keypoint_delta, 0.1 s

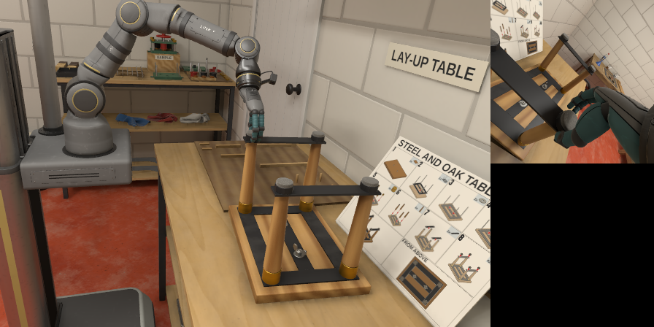R 49 313 907, 0 100 1, 19 1 -98, 45, tips 13 11 104, 20 68 105, 5 68 105. Base. Camera 571, 4 40 92, 100 -9 0

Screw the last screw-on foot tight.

R500501502473500472526500525t500508500i500492500m500495500 B500500500
